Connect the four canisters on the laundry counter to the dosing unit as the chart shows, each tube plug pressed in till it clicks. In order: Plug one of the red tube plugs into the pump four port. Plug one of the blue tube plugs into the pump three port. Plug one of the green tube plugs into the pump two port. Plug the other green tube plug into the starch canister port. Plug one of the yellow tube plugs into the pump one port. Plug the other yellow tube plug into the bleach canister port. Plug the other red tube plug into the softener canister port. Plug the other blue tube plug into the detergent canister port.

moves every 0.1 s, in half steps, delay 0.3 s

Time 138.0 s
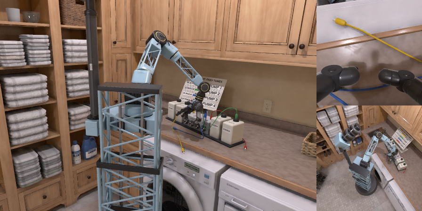C516 R558650650471595487439492579025t500475658i530625657m500523660r470625656e495504666

R469556428513458487500e540472468
R475548445513462487500e552472464
R481538463512466488500e553476462
R487530476509470489500e553480462
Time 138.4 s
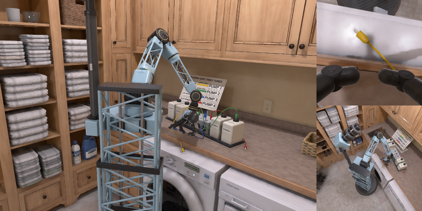C516 R551664632484598489416492554025t500475658i530625657m500523660r470625656e502500661

R493518489507480492500e539484470
R496506495e518492485
Re505498496
hold
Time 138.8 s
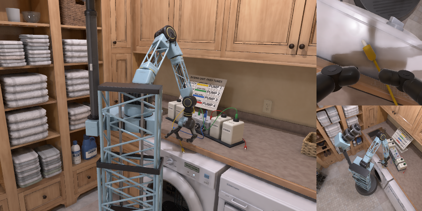C516 R548671627494600493406496534025t500475658i530625657m500523660r470625656e512496654

hold
R498508499500498500500
R495520497500496500500
R493530496501494498500
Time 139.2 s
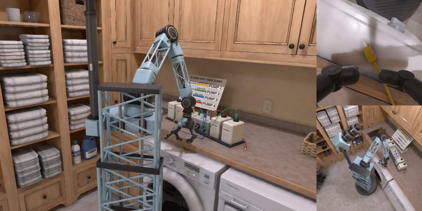C516 R548671627494600493406496534025t500475658i530625657m500523660r470625656e513495653

R494536494501490498500
R493538496503488499500
R495536497503490499500
R497534498503494499500
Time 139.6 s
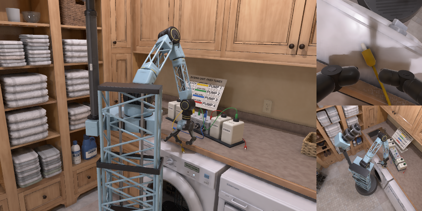C516 R547677626495600493404497529025t500475658i530625657m500523660r470625656e519499654

R497528501
R498522499
R500516500
R497512498500494500500
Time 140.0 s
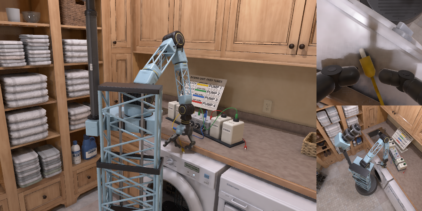C516 R546684625496600495403497524025t500475658i530625657m500523660r470625656e525505656

R489506498497482501500
R483502497497474501500
R481500496496470500500
R485500498496470500500m500499500
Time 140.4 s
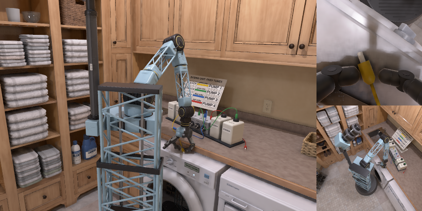C516 R545687625496600494402497518025t500475658i530625657m500523660r470625656e524509659

R489502498496472502500t500503499i500497503m500495498r500497503
R492502498497480501500t500502500i500500501m500498500r500499500
Rt500503499i500499501m500496499r500499501
Rt500506498i500495504m500492497r500497503
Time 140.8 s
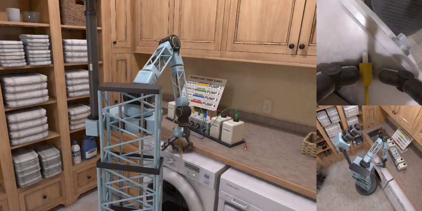C516 R542687625497599490400496496024t500475658i530625657m500522660r470625657e518510663

Rt500500499i500500499m500499500r500503498
Rt500504499i500501499m500494498r500501499
Rt500508496i500502499m500487494r500498502
Rt500514493i500497502m500479487r500493506
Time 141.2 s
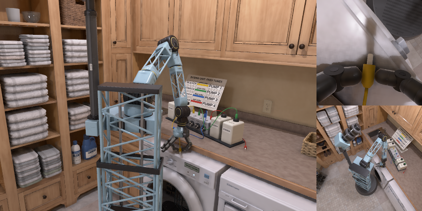C516 R541687624497599489400497492014t500479657i530618663m500516658r470622660e516511664

Ri500494504m500481488r500491507
Rt500514493i500492506m500479488r500491507
Ri500492505r500492505
Rt500514493i500492505m500478487r500493504
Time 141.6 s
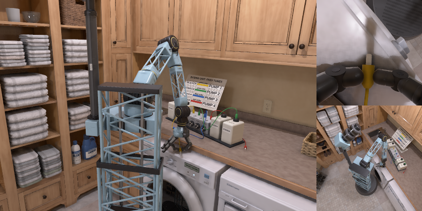C516 R541687624497599489400497493011t500480656i530615665m500515658r470617664e516511664

Rt500514493i500492505r500495504
Ri500492505m500477486r500492505
Ri500492504r500492504
Ri500495502r500496502
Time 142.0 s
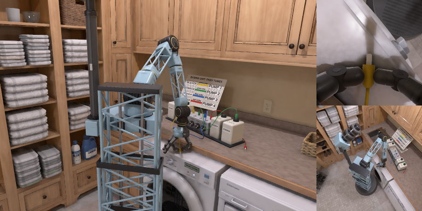C516 R541687624497599489400497493010t500481656i530606671m500515659r470608670e516511664

Ri500497501r500497502
Ri500496502r500494503
Rr500495502
Rr500497501
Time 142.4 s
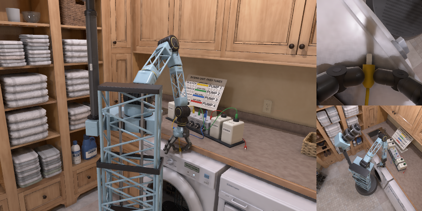C516 R541687624497599490400496493010t500481657i530598675m500515659r470603672e517511664

R503496499r500495502
R503490499r500494503
R501478498
R498468499
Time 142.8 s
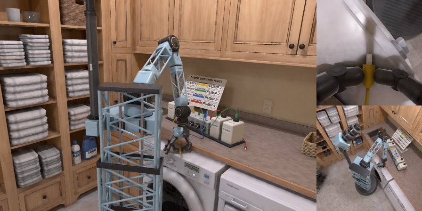C516 R541687624497599490400496493010t500481657i530595676m500515659r470601673e517510663

R502458501501502498500
R506452501505504496500
R519442504509504494500
R529432510512506491500
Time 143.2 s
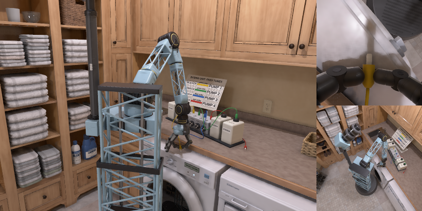C516 R542680624498599490400497493010t500481657i530595677m500515659r470596676e516503658

R545420515515508490500
R558412524518508490500
R567412529521508489500
R569414532521508489500
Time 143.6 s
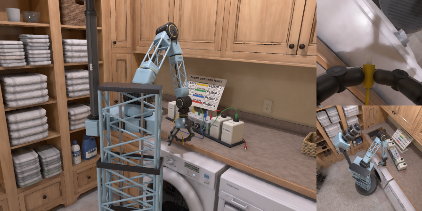C516 R548666627504600499400504497010t500481657i530595677m500515659r470596676e512487645

R573416537521510489500
R574420540521510489500
R576424541522510490500
R578426545524510491500
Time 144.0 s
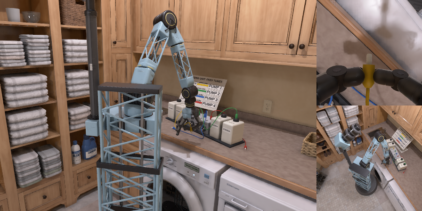C516 R563647634512598513401512505010t500481657i530595677m500515659r470596676e507473628

R580428549524510491500
R581432551526510492500
R582438554527512493500
R584446555528510496500
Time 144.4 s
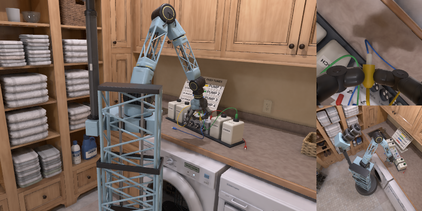C516 R581630643520594528403517515010t500481657i530595677m500515659r470596676e506467618

R587454557528510496500
R589462561531510495500
R591472562534512497500
R592484560536512498500
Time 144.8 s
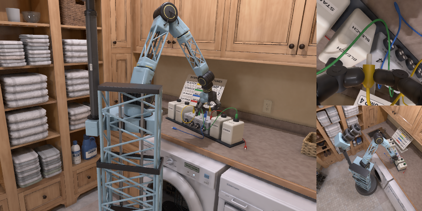C516 R599618655526586544405516526010t500481657i530595677m500515659r470596676e510468616

R586500554535510500500
R570516547532508501500
R551528531528508500500
R529536518525506501500
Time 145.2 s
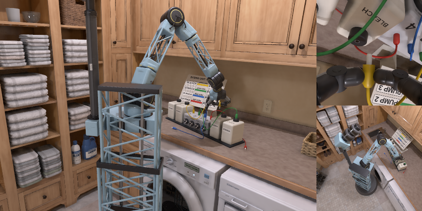C516 R619614668531573561408508537010t500481657i530595677m500515659r470596676e523475621

R513530506516504500500t500515492m500476485r500499500
R503514502
R497502501503500499500
hold
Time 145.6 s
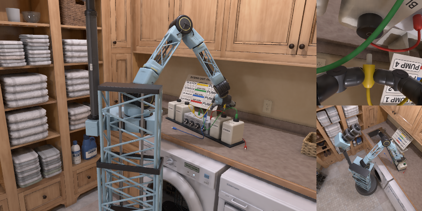C516 R627620673533563570409500542010t500481657i530595677m500515659r470595676e534484625

R501502498
hold
R498504496505500499500
R495510490512500496500
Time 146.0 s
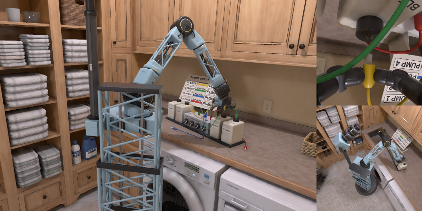C516 R627620673533562571409500542010t500482657i530595677m500515659r470595676e534484625

R497516486515500495500
R497514489514500497500
R498508492508500498500
hold
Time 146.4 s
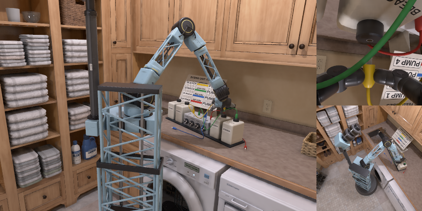C516 R626622672535556575409500542010t500482657i530595677m500515659r470595676e538487626

R498500499503500499500
R500500500
hold
hold
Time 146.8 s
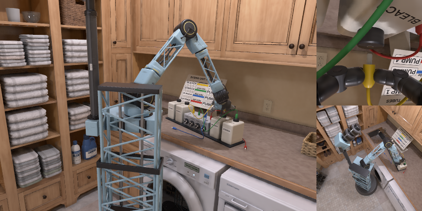C516 R626622671536553577410499543010t500482657i530595677m500515659r470595676e540488626

R500502500
R497508498512498496500
R496514495521498492500
R499516495516500493500
R501512498
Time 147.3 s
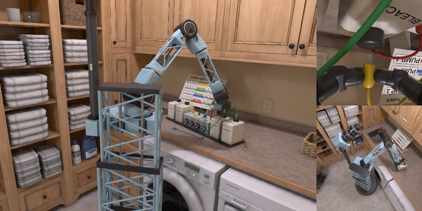C516 R626623671536552578409499542010t500482657i530595677m500515659r470595676e541490626

R502508501
R502506501
R502508501
hold
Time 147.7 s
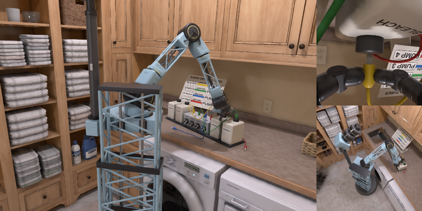C516 R625625670538543582409499542010t500482657i530595677m500515659r470595676e546494627

R501504503
hold
hold
R500506500
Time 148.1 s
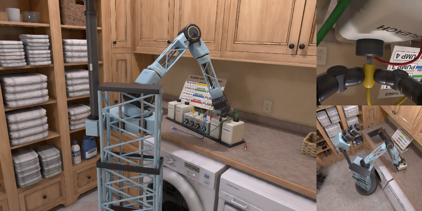C516 R626626670538543582409499542010t500482657i530595677m500515659r470595676e546495627

R500508500
R500510500
R500512500
R500512500
R500512500
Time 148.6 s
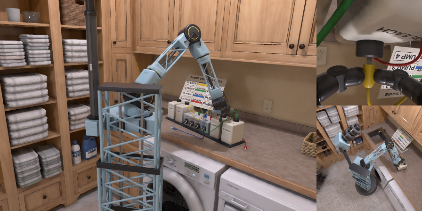C516 R626627670538543582409500542010t500482657i530595677m500515659r470595676e547495628

R499516502502500501500
R499520502
R500524500
R500524500
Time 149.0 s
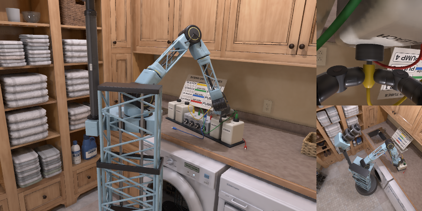C516 R626628670538543582409500542010t500482657i530595677m500515659r470595676e547497628

R500522500
R500526500
hold
Rm500476486
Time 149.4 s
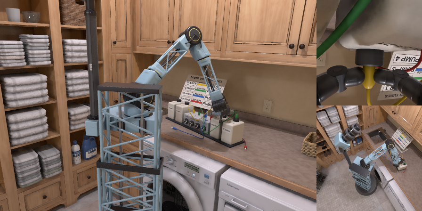C516 R626630670538543582409500542010t500482657i530595677m500515659r470595676e549498629

R500510500t500510495i500508496m500483490r500508496
R500502500t500500499i500520488m500497497r500517491
R500498500t500493501i500521487m500507501r500525485
R500494500t500492501i500516489m500509501r500517489
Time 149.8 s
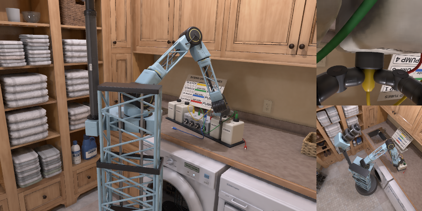C516 R626630670538543582409500542010t500482657i530595677m500515659r470595676e549498629

R500492500t500492502i500514490m500509501r500515489
Rt500493502i500510492m500505501
R500498500t500495501m500501500
hold
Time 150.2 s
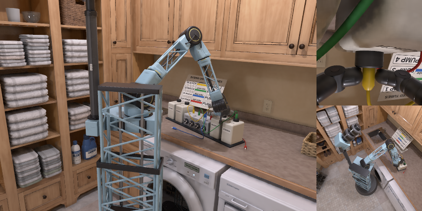C516 R626630670538543582409499542022t500476657i530616664m500522660r470618663e548497628

hold
Rt500499500
R499500497
R498494492t500501500
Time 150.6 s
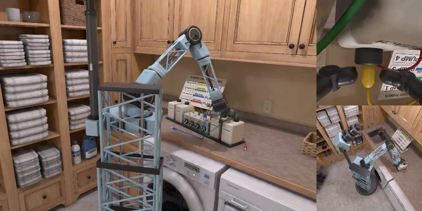C516 R626629670538543582409499542030t500471658i530625657m500524660r470624657e548497628

R493486484
R488476474t500502500
R483470462
R477466449t500502500
R473466440499498502500t500498500m500502500
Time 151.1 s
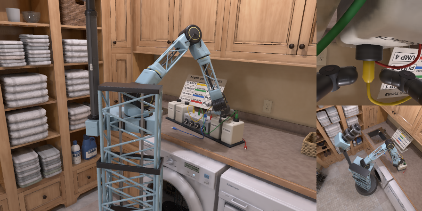C516 R624626667538543582409499542028t500472658i530625657m500524660r470624657e547494626

R478468444492494502500t500493500m500506500
R488472453486490501500m500507500
R498478452477482503500m500505500
R511486443470476503500
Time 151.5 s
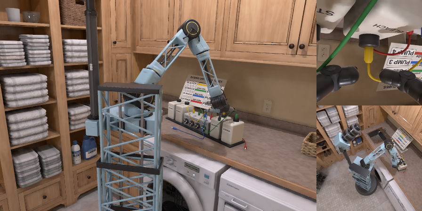C516 R619619655536545582409500541031t500472658i530625657m500526660r470625657e543487619

R534498436465470504500
R551514435462466505500
R567528440460462504500
R575538445462462505500
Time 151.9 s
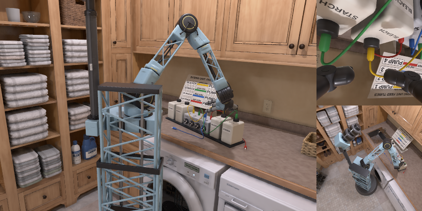C516 R621617643522561576403505525041t500467658i530625657m500531660r470625657e540482614

R581548451466462505500
R583556459469462505500
R582564465472462504500
R577570474476464504500
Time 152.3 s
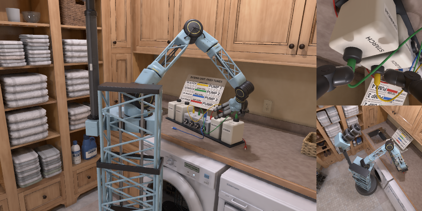C516 R635624631500580560400504495041t500466658i530625657m500531660r470625657e552494618

R570580481479466504500
R561590488482468503500
R544590496485472502500e554596500
R527584505490478501500
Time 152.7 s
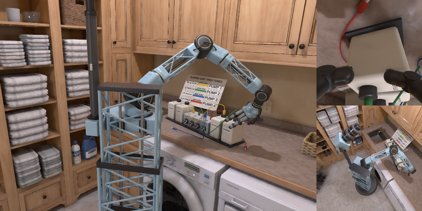C516 R652640623482589542406496467041t500466658i530625657m500531660r470625657e569517621

R514568508493484500500
R502554513496488500500
R497530510497494498500
R496510502
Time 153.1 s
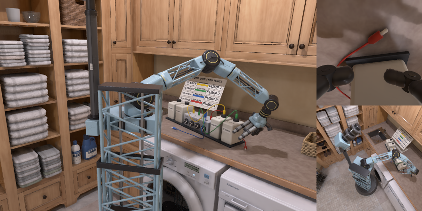C516 R659658623473592529413490451041t500466658i530625657m500531660r470625657e579537621

hold
hold
R499512502500502500500
R495524501498504499500
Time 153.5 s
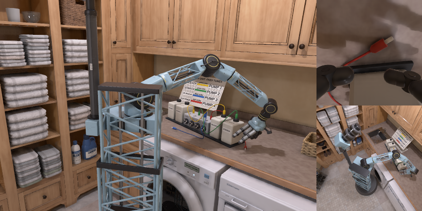C516 R658662624472592527415489449041t500466658i530625657m500531660r470625657e579539623

R493532500498506496500
R492534502498506496500
R491534504498504496500
R492532505498504496500
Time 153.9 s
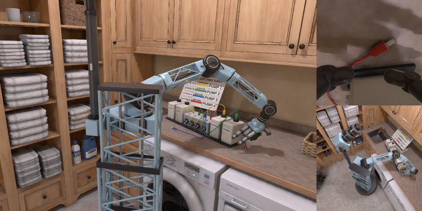C516 R658666624474593527413490451041t500466658i530625657m500531660r470625657e579541624

R494526506
R494522506
R495516504
R498512503t500501500m500499500
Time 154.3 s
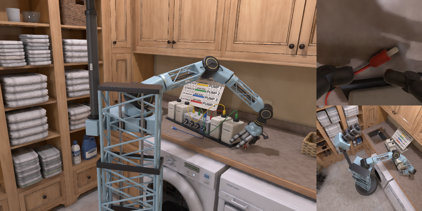C516 R656673625477594526412491454041t500466658i530625657m500531660r470625657e579543626

R507506497497500498500
R518502490490502494500t500502500m500498500
R528502484482506487500t500503499i500499501m500498499r500499501
R533502485475508483500t500505499i500495504m500495498r500495504
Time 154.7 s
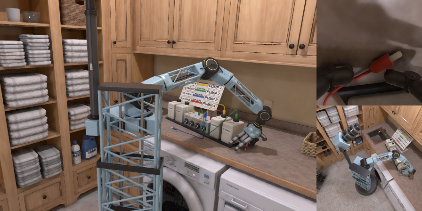C516 R656676625477594526412491454040t500467658i530625657m500531660r470625657e579545627

R539502482470512480500t500507497i500493506m500490496r500493506
R544502482466516479500t500507498i500492506m500489496r500493506
R547500484464518483500t500508497i500492506m500488495r500492506
R548498487462518486500t500499502i500506495m500504503r500506495
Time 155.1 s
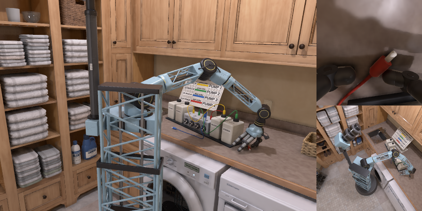C516 R664677621489599511408494461031t500471657i530621660m500526658r470621660e575547634

R544498489461514491500i500508494
R539498493465510493500i500508493m500507505
R533498496471506494500t500498501i500503497
R524498498477502495500
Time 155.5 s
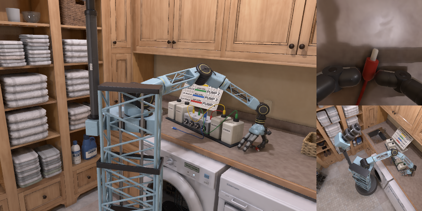C516 R674676617497599484404493475024t500475657i530622660m500522658r470622660e572560643

R513500498487500499500
hold
hold
hold
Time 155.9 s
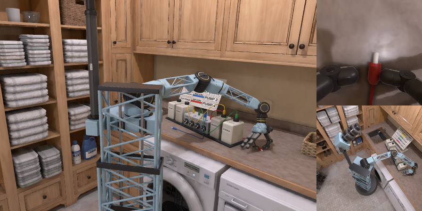C516 R679676617498595468403491478029t500473658i530624657m500525660r470624657e572570644

hold
Rt500502500
R496502502498502496500m500499500
R492504505494504494500
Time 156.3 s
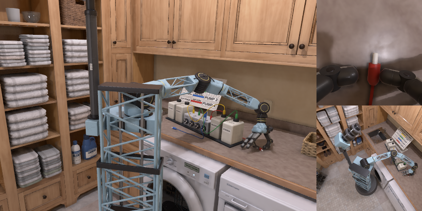C516 R679676617498595468403491478029t500473658i530624657m500525660r470624657e572571644

R492506505
R495508501
R499512497
R498514499
